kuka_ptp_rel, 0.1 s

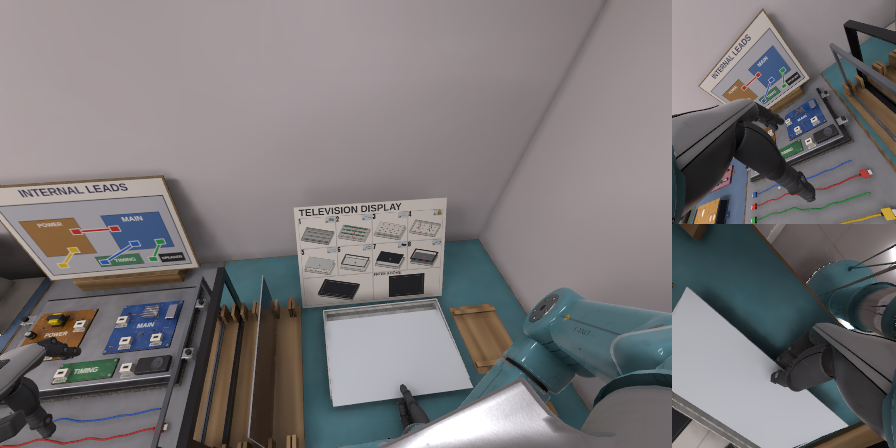R joints 32 38 -121 108 -16 -81 -49, 205 -231 39, 90 -21 -37, -36 8 -93, 1, tips 15 39 125, 23 54 127, 7 54 126. L joints -10 43 4 127 32 -74 23, 375 347 246, 0 0 -100, -100 0 0, 96, tips 15 12 123, 21 -106 124, 4 -106 125. Torso joints 510. Base. Head -20 45. Camera 96 -28 750, 67 -25 -70, -35 -94 0

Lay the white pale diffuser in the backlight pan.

R: GRIP(4.2)
R: SET_thumb({thumb_x -0.1, thumb_y -2.6, thumb_z 0.0})
R: SET_index({index_x -0.3, index_y 1.7, index_z -1.0})
R: SET_middle({middle_x 0.2, middle_y 2.1, middle_z -0.5})
